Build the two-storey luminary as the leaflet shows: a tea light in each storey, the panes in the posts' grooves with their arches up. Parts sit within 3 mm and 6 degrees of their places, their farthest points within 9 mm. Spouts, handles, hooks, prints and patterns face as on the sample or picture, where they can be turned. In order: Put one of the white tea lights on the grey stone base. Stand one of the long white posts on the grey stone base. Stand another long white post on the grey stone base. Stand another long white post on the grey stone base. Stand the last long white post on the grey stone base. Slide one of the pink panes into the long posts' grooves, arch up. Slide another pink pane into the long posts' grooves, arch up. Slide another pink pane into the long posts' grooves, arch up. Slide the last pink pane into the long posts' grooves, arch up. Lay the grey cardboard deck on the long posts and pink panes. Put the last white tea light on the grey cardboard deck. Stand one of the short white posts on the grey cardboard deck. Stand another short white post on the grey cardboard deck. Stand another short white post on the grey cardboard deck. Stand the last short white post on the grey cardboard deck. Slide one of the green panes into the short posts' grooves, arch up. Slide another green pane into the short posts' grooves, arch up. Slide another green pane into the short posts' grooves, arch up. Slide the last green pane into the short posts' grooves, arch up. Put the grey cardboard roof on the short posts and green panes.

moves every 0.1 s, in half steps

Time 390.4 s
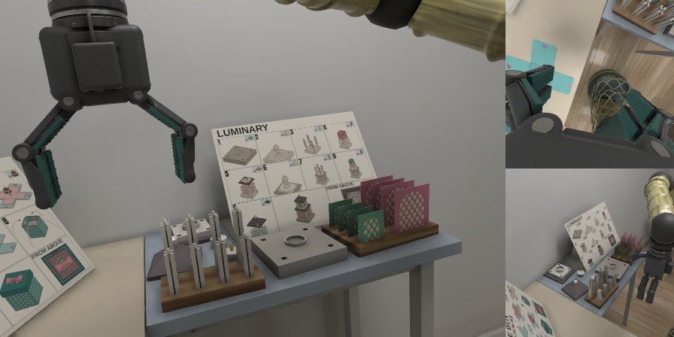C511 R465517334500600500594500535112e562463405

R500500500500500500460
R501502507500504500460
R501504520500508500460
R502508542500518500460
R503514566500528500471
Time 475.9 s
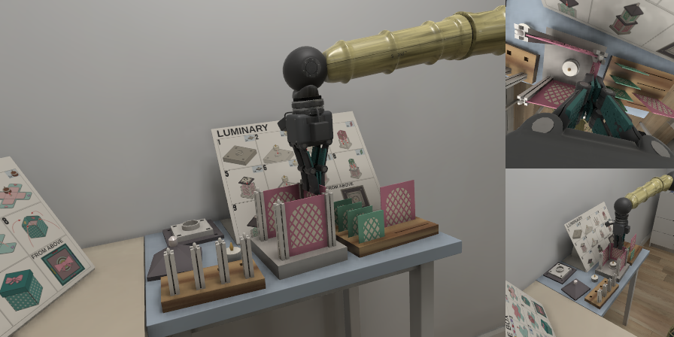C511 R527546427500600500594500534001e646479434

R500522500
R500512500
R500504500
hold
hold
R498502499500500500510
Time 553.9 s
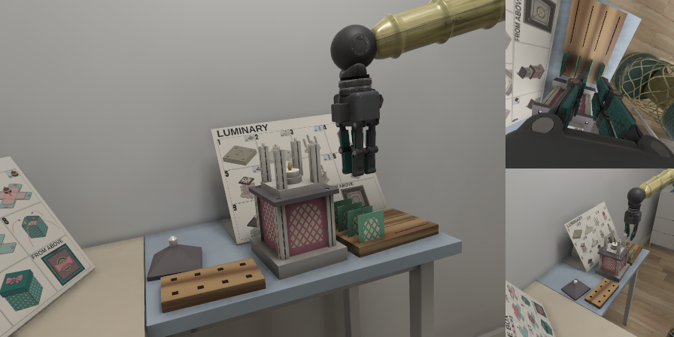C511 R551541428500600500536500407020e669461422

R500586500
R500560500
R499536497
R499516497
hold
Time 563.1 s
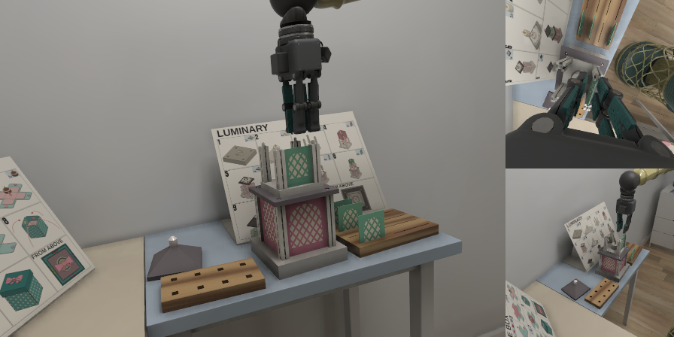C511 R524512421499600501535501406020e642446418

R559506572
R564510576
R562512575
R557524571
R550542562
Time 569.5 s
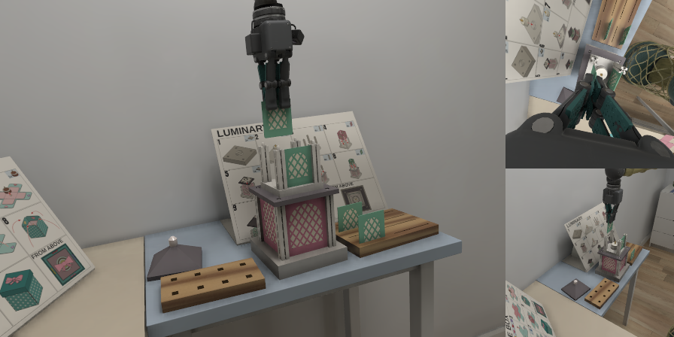C511 R512501431499600500535500407001e631444417

R500506500
R500512500
R500516500
R498516499
R498514499
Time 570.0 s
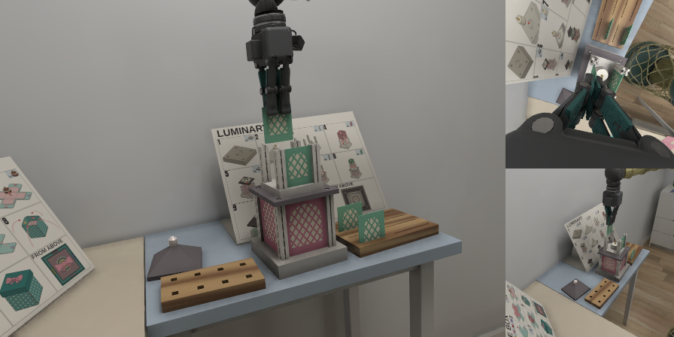C511 R512504431499600500535500407001e631445418

R500514500
R500512500
R500508500
hold
hold
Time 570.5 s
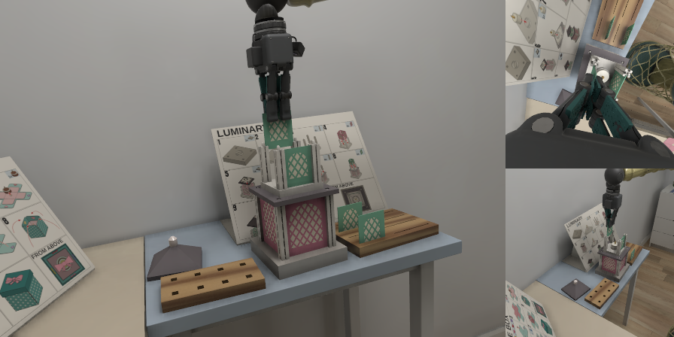C511 R512507431499600500535500406001e631446419

hold
R500512500
R501524498
R500542500
R500554500
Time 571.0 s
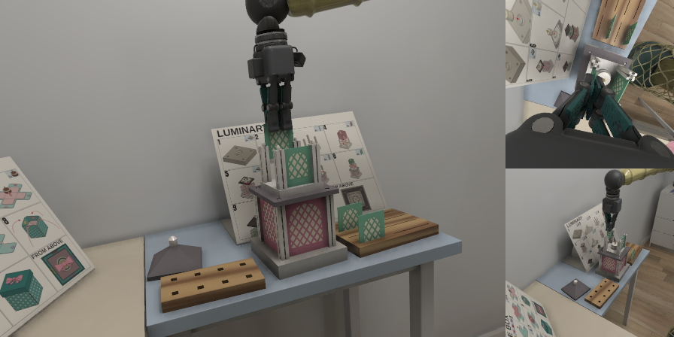C511 R512514431500600500535500406001e631448420

R498554499
R498544499
R500532500
R501522498
R501510498
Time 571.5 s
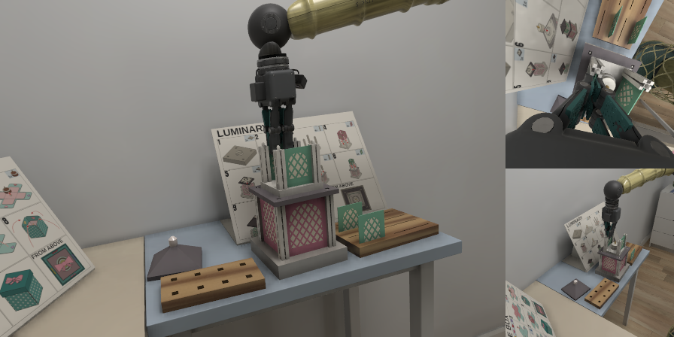C511 R511524431499600500535500406001e630452422

R500504500
R500502500
hold
hold
R500500500
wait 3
R500500500500500500510
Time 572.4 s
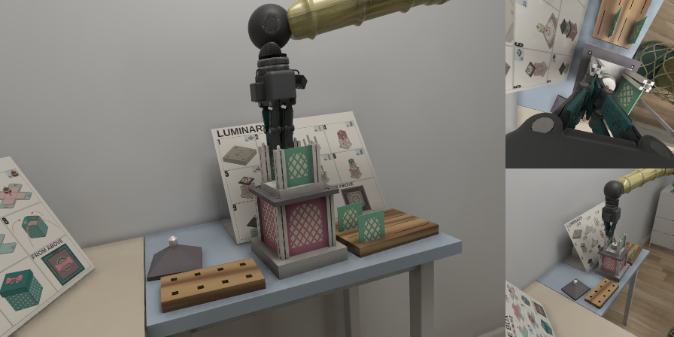C511 R512524431499600500535500406001e630452422

hold
hold
hold
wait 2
R498488499
R500474500
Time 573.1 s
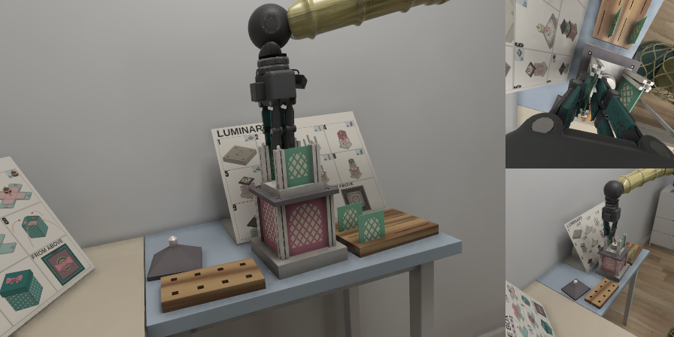C511 R511523431499600500535500406016e630451422

R504454500
R514444502500500500504
R536458506
R563480509
R587500514
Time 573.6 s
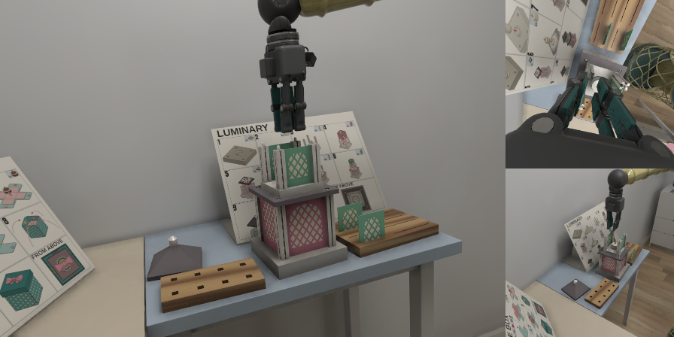C511 R520513432499600500535501406020e639448420

R601508517
R604518516
R594532513
R570560509
R543584507
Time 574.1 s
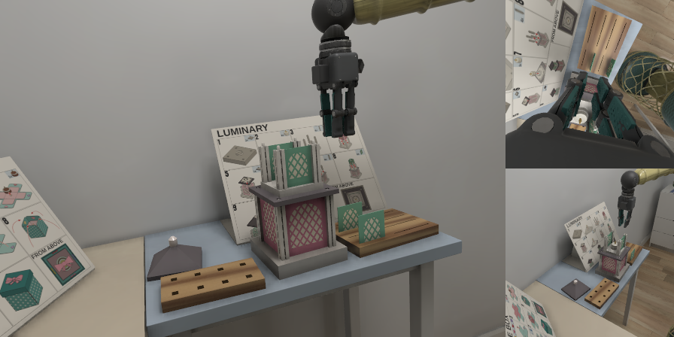C511 R545521436499600500536501407020e663454419

R518600503
R504604502
R500598500
R500586500
R499560497
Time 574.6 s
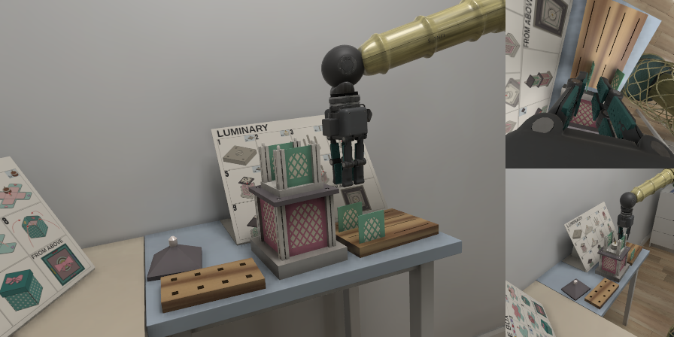C511 R547548437499600500535500406020e664464425

R499536497
R500516500
R500504500
hold
hold
hold
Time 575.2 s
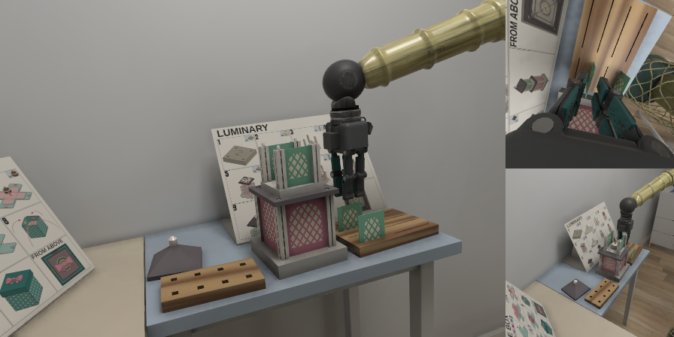C511 R547553437499600500535500406020e663466426

hold
hold
R501508498
R501520498
R499532497
R499540497
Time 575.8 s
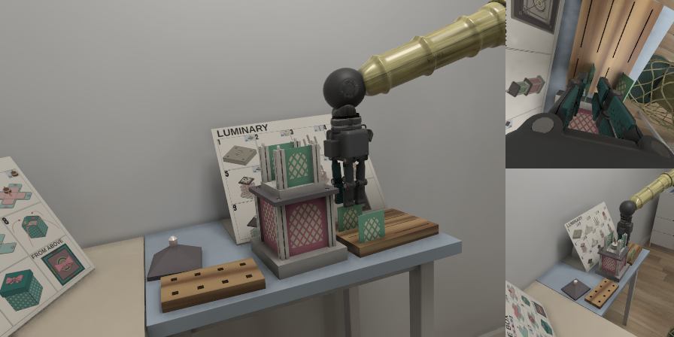C511 R547558437499600500535500406020e663467427

R498534499
R500522500
R500510500
R500504500
hold
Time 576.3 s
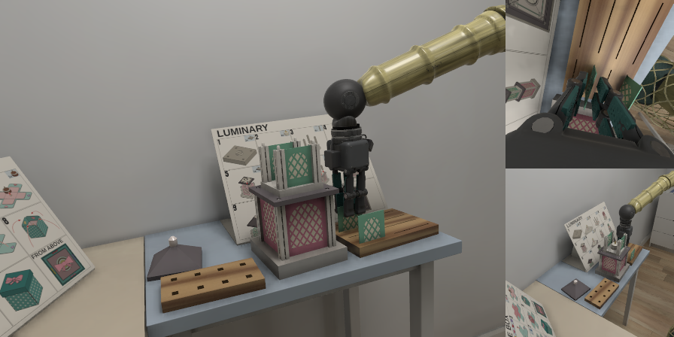C511 R547562437499600500535500406020e662469428

R500500500500500500480
hold
hold
hold
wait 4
R499490497
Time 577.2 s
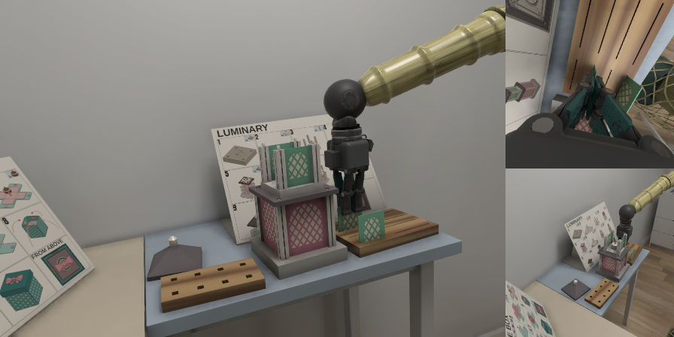C511 R547562437499600500535500406001e662469428

R499482497
R501476498
R501472498
R501460498e507490492
R500444500e508484490
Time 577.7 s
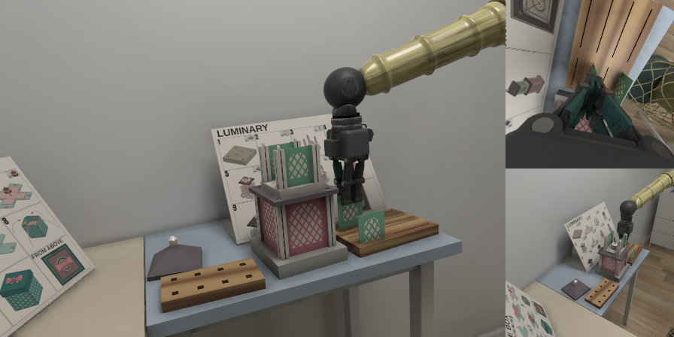C511 R548555436499600500535500406001e663467426

R498420499e509472484
R498404499
R498394499
R498394499
R496400498
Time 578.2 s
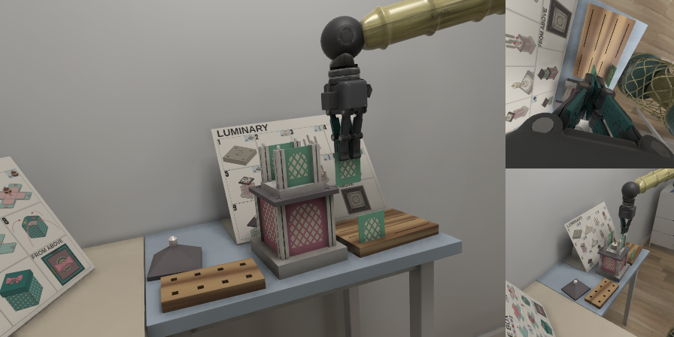C511 R547529436499600500535500406001e666457421

R493408497
R487430495500502500500
R483452493500506500500
R485470494501520498500
R485480494501532498500
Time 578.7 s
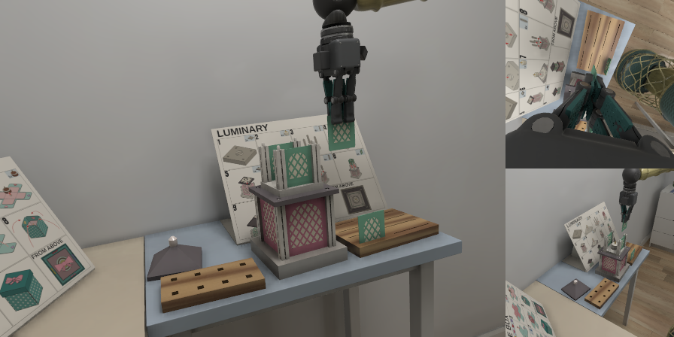C511 R544512435500600500528500404001e663449416

R485484494500536500500
R485484494499536502500
R485486494500536500500
R484486491500536500500
R482486491500536500500
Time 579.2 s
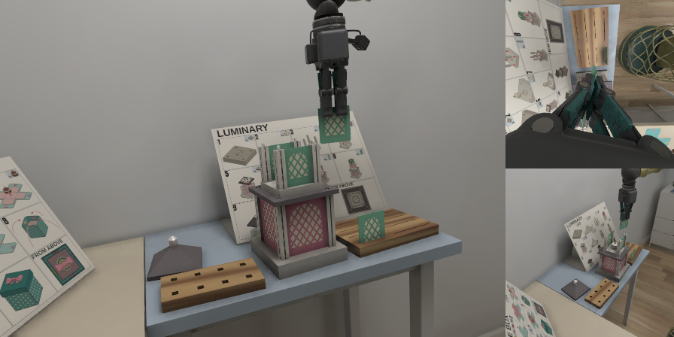C511 R540507433500600500494500400001e658443413

R483488493502536501500
R481490492500536500500
R481488492500536500500
R481488492500536500500
R482490491500536500500
